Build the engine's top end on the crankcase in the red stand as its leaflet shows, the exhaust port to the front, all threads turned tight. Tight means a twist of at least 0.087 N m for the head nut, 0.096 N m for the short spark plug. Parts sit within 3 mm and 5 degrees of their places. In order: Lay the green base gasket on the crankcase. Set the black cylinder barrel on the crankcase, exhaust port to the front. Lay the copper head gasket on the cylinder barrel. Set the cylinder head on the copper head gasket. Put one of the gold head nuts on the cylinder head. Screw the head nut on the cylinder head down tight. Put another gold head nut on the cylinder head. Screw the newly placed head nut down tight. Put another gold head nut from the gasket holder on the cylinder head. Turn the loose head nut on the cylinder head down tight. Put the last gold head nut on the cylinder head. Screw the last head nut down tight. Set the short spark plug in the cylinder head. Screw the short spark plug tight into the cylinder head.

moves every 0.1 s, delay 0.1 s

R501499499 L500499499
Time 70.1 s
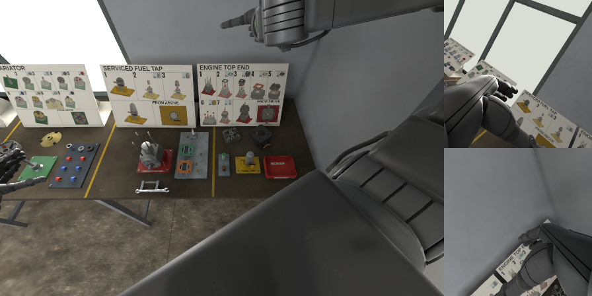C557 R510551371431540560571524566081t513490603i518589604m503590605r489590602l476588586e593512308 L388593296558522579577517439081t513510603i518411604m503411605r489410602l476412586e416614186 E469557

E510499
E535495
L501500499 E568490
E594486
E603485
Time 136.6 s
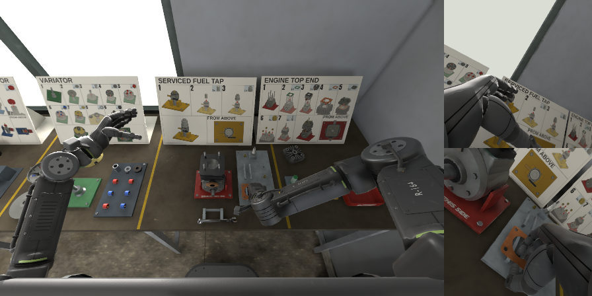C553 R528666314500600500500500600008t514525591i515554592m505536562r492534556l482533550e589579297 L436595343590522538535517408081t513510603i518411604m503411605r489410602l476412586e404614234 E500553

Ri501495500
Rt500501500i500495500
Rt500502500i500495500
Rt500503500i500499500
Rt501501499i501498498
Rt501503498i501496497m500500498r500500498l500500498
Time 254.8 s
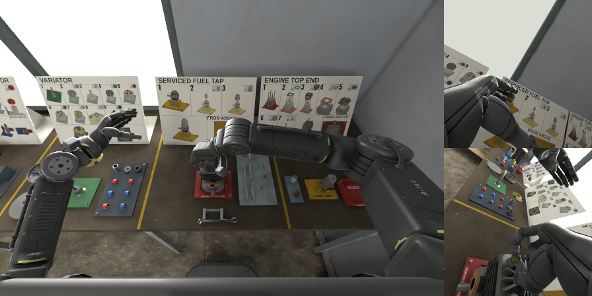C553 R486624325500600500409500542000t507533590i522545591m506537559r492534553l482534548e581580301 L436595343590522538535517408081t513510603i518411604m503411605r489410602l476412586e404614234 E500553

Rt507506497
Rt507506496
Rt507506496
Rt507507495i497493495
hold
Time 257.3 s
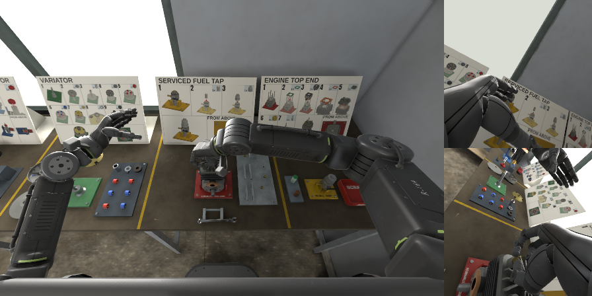C553 R486624325500600500409500542000t512532590i520547592m506537559r492534553l482534548e581580301 L436595343590522538535517408081t513510603i518411604m503411605r489410602l476412586e404614234 E500553

hold
Rt504507497i499493496
Rt502497500i498502499
Rt502496500i498505500
Rt500495500i498506500
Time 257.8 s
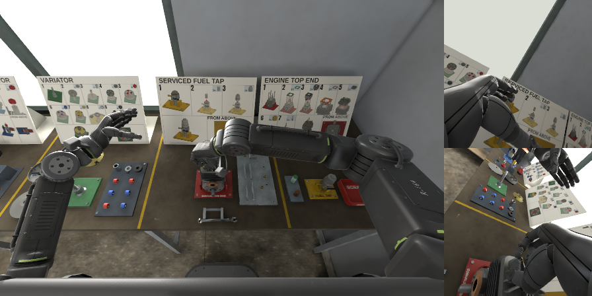C553 R486624325500600500409500541000t516530590i516548592m506537559r492534553l482534548e581580302 L436595343590522538535517408081t513510603i518411604m503411605r489410602l476412586e405614235 E500553

Rt496497500i502503500
Rt492499500i506500500
Rt491502500i509497500
Rt493504500i506496500
Rt498506500i502495499
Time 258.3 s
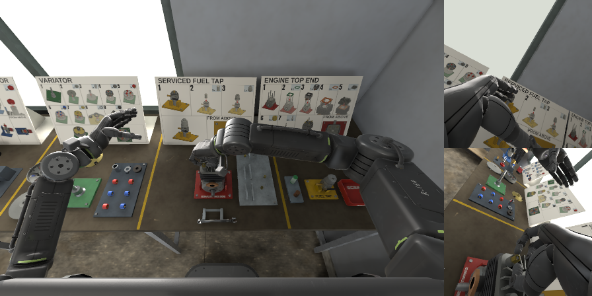C553 R486624325500600500409500542004t507527590i523551592m506537559r492534553l482534548e581580301 L436595343590522538535517408081t513510603i518411604m503411605r489410602l476412586e404614234 E500553

Rt504508498i497492497
Rt507509497i495491496
Rt507506498
hold
Ri496494496
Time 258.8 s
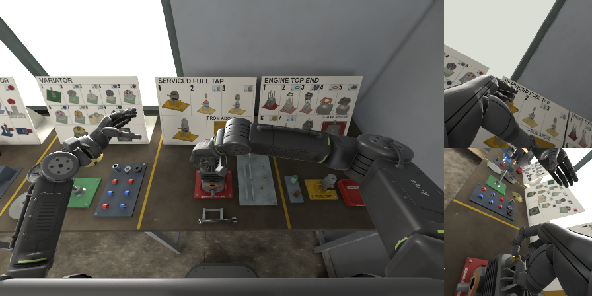C553 R486624325500600500409500542000t507533590i522546592m506537559r492534553l482534548e581580301 L436595343590522538535517408081t513510603i518411604m503411605r489410602l476412586e404614234 E500553

Rt508505497
Ri495493496
Rt509506496i496493496
hold
Rt508508495
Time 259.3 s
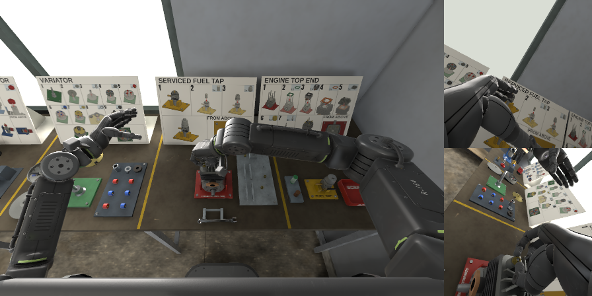C553 R486623325500600500409500541000t509531591i517548593m506537559r492534553l482534548e581580301 L436595343590522538535517408081t513510603i518411604m503411605r489410602l476412586e404614234 E500553

hold
Rt503508496i499492495
Rt502503498i499497497
Rt502498499i499503499
Rt503496499i500504499
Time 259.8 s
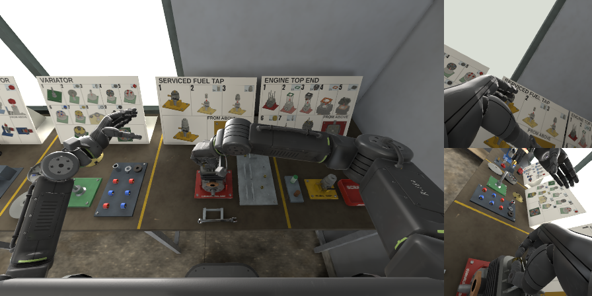C553 R486624325500600500409500541001t514530590i515549592m506537559r492534553l482534548e581580301 L436595343590522538535517408081t513510603i518411604m503411605r489410602l476412586e405614234 E500553

Rt501496500
Rt500498500
Rt499499500
hold
hold
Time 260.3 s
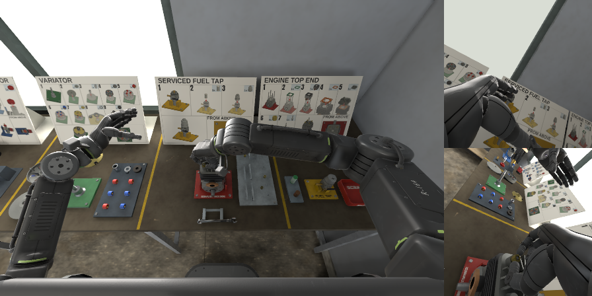C553 R486624325500600500409500542007t516526589i515553592m506537559r492534553l482534548e581580301 L436595343590522538535517408081t513510603i518411604m503411605r489410602l476412586e404614234 E500553

Rt500499501i500501500m500499503r500500502l500500501
Rl500499502
Rt499497501i499503500
Rr500500501
hold
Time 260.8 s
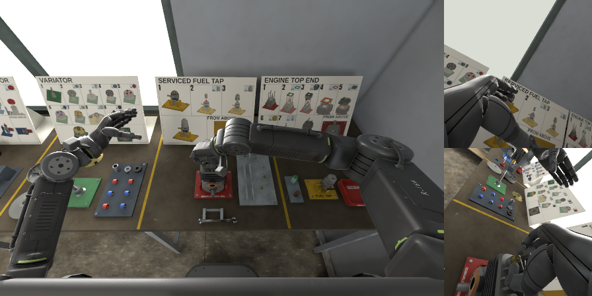C553 R486624325500600500409500542010t514523590i514555592m506536562r492534555l482533550e581580301 L436595343590522538535517408081t513510603i518411604m503411605r489410602l476412586e404614234 E500553

hold
hold
R501500499
R501501499
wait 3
R501500499500492500500
R501499499499484500500
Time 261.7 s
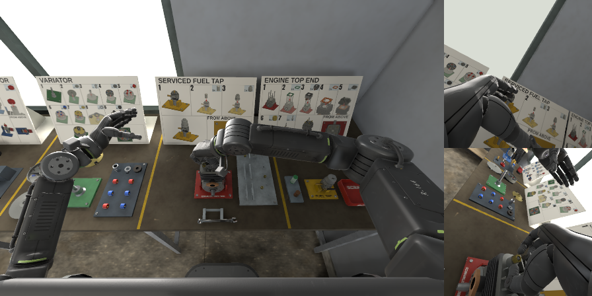C553 R486624325500600500409500542011t514523591i514556592m506536562r492534555l482533550e581580301 L436595343590522538535517408081t513510603i518411604m503411605r489410602l476412586e404614234 E500553

R500499499499477500500
R500499499500474500500
R500499499500473500500
R500499499500473501500
R501499499500473501500e491494506
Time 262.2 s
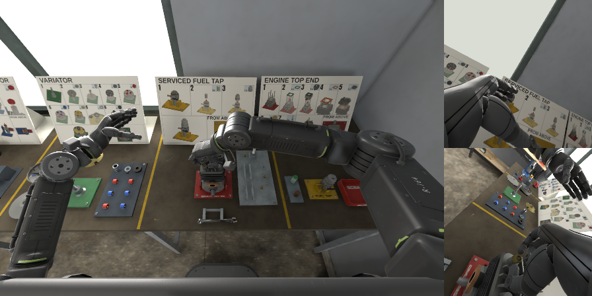C553 R486624325501600500401501513011t514523591i514556592m506536562r492534555l482533550e580577302 L436595343590522538535517408081t513510603i518411604m503411605r489410602l476412586e404614234 E500553

R501499499500474501500
R501499499500481501500
hold
hold
Rt500503500i500497500
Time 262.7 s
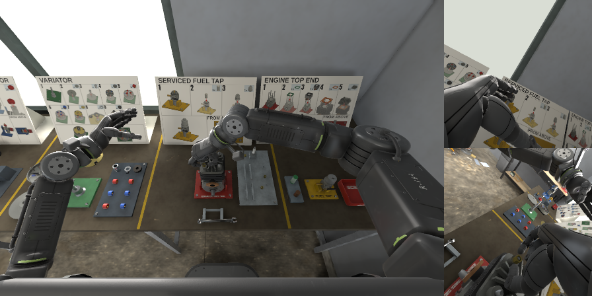C553 R486624325500600500401500487011t514523591i514556592m506536562r492534555l482533550e578576303 L436595343590522538535517408081t513510603i518411604m503411605r489410602l476412586e404614234 E500553

Rt501505500i501495500
Ri501495500
Rt500503500i501495500
Ri501495500
Rt500501500i500497500
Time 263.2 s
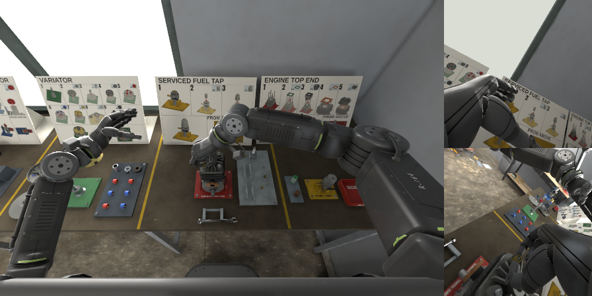C553 R486624325500600499401499486004t515527591i515551592m506536562r492534555l482533550e578576304 L436595343590522538535517408081t513510603i518411604m503411605r489410602l476412586e404614234 E500553

Rt500502500i500500499
Rt500503500
Rt500504500
Rt501504498i501494498
Rt502512492i503485492m500500498r500500498l501500498
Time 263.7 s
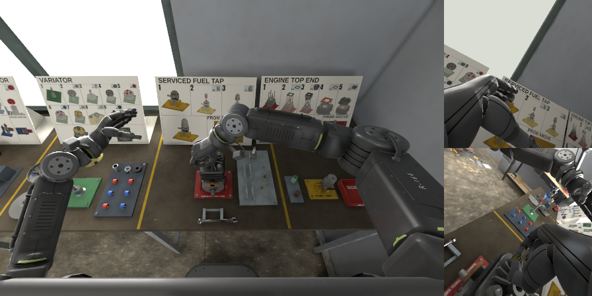C553 R486624325500600499401499486000t515530591i515550592m506536562r492534555l482533550e578576304 L436594343590522538535517408081t513510603i518411604m503411605r489410602l476412586e404614234 E500553

Rt503519486i505479485m500500497
Rt503521484i505478482r500500498
Rt503522484i505477482m500500497r500500498l500500498
Rr500500498
Ri505477482m500500497r500500498l500500498
Rr500500498l501501498
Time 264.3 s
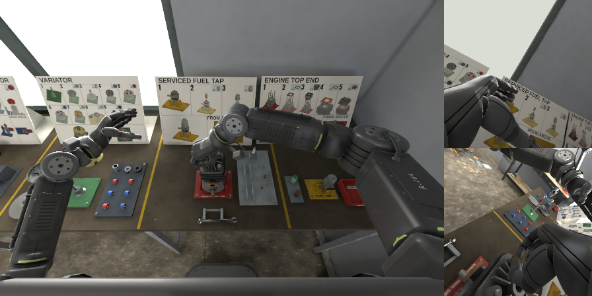C553 R486624325499600499401499486000t515531591i516549592m506536558r492534552l482533547e578576304 L436595343590522538535517408081t513510603i518411604m503411605r489410602l476412586e404614234 E500553

R501500499500505499500
R501500499500511499500m500500497r500500498l500500498
R501500499500516500500
R502500499500519500500
R502500499500520500500m500501499r499501498l500501499
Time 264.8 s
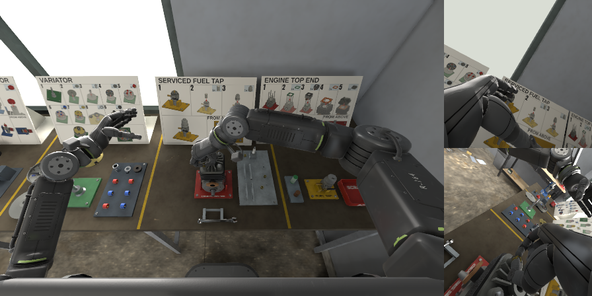C553 R486624325500600500400500494000t514531591i516549592m506536554r492534549l482533544e579576304 L436595343590522538535517408081t513510603i518411604m503411605r489410602l476412586e404614234 E500553

R502500500500520500500
R502500500500520500500
R502500500500520500500
R502500500500520500500
R502500500500520500500t505522483r500501499l500501499
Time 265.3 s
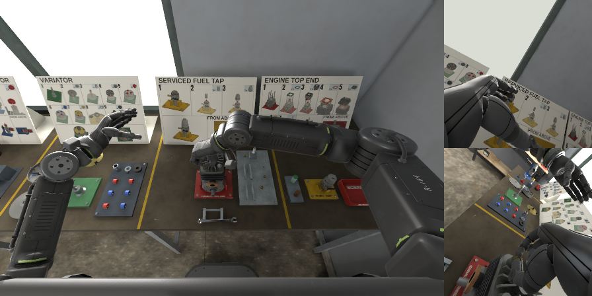C553 R486624325500600500402500522000t513531591i516549592m506537553r491535547l482534543e581577302 L436594343590522538535517408081t513510603i518411604m503411605r489410602l476412586e404614234 E500553

R502500500500515500500
hold
hold
hold
hold
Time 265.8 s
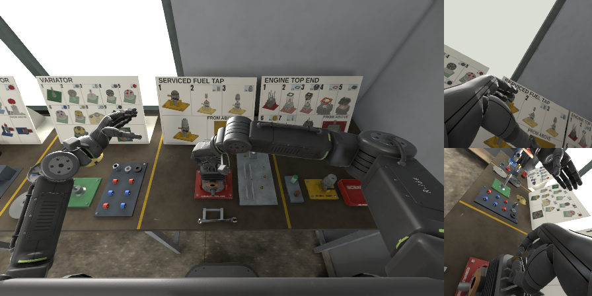C553 R486624325500600500407500536000t513531591i516549592m506537553r491536547l482535542e582578302 L436595343590522538535517408081t513510603i518411604m503411605r489410602l476412586e404614234 E500553

hold
R501500499500500500500
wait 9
Rt507522483r500501500
hold
hold
Rt504514492i502486491
Rt500501499i500498499
Rt500499500i500501500
Rt500498500i500502500
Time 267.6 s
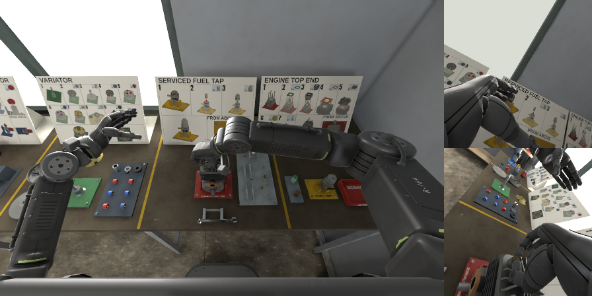C553 R486624325499600499407500536000t513530591i516549592m506537553r491536547l482535542e581578302 L436595343590522538535517408081t513510603i518411604m503411605r489410602l476412586e404614234 E500553

R501499499t501498500i500503500
Rt500497500
Rt501493500i499506500m500499503r500498502l500499501
Rt501494500m500499506r500499503l500498504
Rm500499506r500498506l500499503
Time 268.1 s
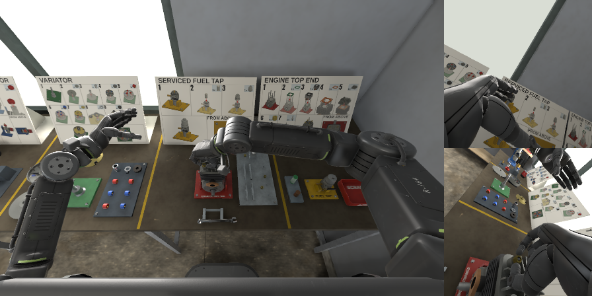C553 R486624325500600499407500537009t513524591i516555592m506537555r492535548l481535543e581578301 L436594343590522538535517408081t513510603i518411604m503411605r489410602l476412586e404614234 E500553

Rt501499500i499501499m500500505r500500504l501499505
Rm500500504r500500502
Rr500500502l501499503
hold
Rr500500502l500500501
Rl500500501
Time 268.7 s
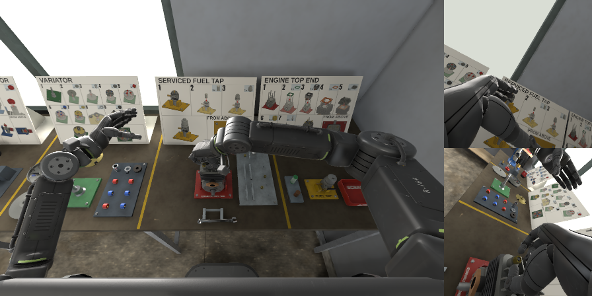C553 R486624325500600499407500537012t514522591i514557591m506536562r492534554l482533550e581578302 L436595343590522538535517408081t513510603i518411604m503411605r489410602l476412586e404614234 E500553

Rr500500501
hold
Rr500499501
hold
R501500499500497500500
R501500500500492500500
R501500500500486500500
R501500500501482500500
R501499500501480500500
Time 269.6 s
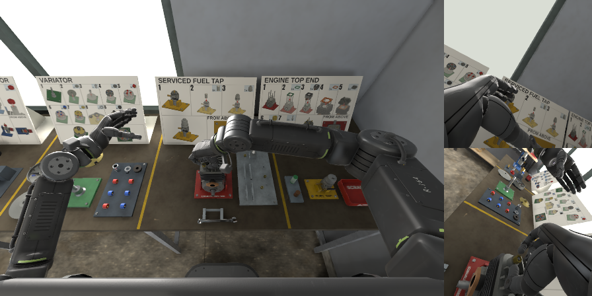C553 R486624325500600499404500528012t514522591i514557591m506536562r492533556l482533550e581578302 L436595343590522538535517408081t513510603i518411604m503411605r489410602l476412586e404614234 E500553

R501499499500480500500
R500499499500480500500
R500499499500480501500
R500499499500482501500
hold
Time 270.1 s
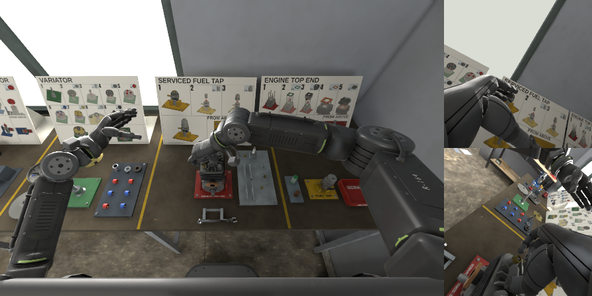C553 R486624325500600500400500502012t514522591i514557591m506536562r492533556l482533550e580576303 L436595343590522538535517408081t513510603i518411604m503411605r489410602l476412586e404614234 E500553

hold
hold
R501499499500499500500t500505500i500495500
hold
Ri501495500
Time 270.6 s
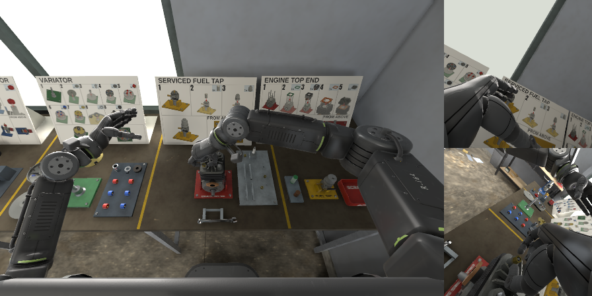C553 R486624325500600500400500494008t514524591i515554592m506536562r492533556l482533550e579576303 L436594343590522538535517408081t513510603i518411604m503411605r489410602l476412586e404614234 E500553

Ri501495500
Ri500495500
Rt500501500i500495500
Rt501502500i500501500
Rt500504500
Rt500504500
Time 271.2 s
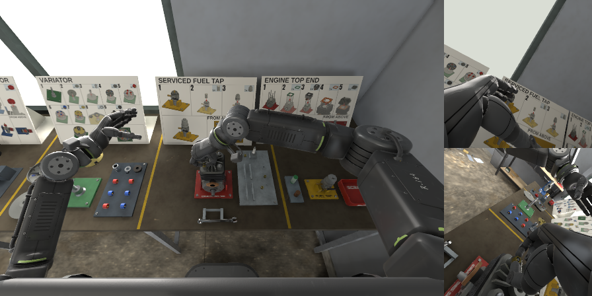C553 R486624325500600500400500494002t514529591i515550592m506536562r492533556l482533550e579576303 L436595343590522538535517408081t513510603i518411604m503411605r489410602l476412586e404614234 E500553

Rt501503498i501495498
Rt502511492i503486492m500500498r500500498l500500498
Rt503519486i504479485m500500497
Rt503522484i505478483r500500497l501500498
Rm500500497l501501498
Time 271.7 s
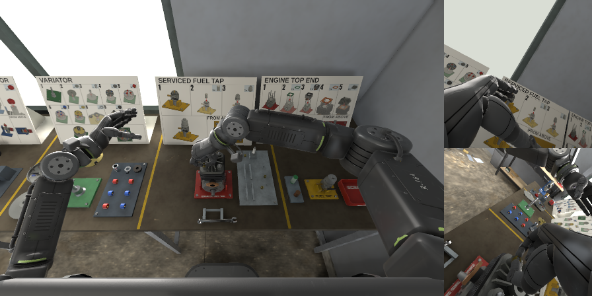C553 R486624325500600500400500494000t515530590i515549591m506536560r492533554l482533548e579576303 L436595343590522538535517408081t513510603i518411604m503411605r489410602l476412586e404614234 E500553

Rm500500497r500500498
Rr500500498l500500498
R501500499500503500500m500500497r500500498l500500498
R501500499500508500500
R501500499500514500500m500500497r500500498l500500498
